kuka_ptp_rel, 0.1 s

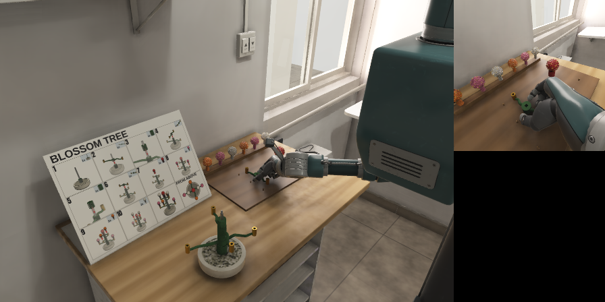R joints 3 25 -33 96 -28 -60 129, 538 -173 23, 61 28 -74, 42 -91 0, 20, tips 15 22 124, 15 72 125, 7 43 74, -10 40 66, -22 39 59. Torso joints 816. Camera -97 619 703, 61 -61 -50, -70 -71 1

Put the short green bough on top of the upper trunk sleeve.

PTP_REL {A1 0.01, A2 -0.36, A3 0.10, A4 -0.25, A5 -0.29, A6 -0.28, A7 0.25}
GRIP(6.7)
SET_thumb({thumb_x 1.0, thumb_y 5.0, thumb_z 0.0})
SET_index({index_x 1.0, index_y -6.0, index_z 0.0})
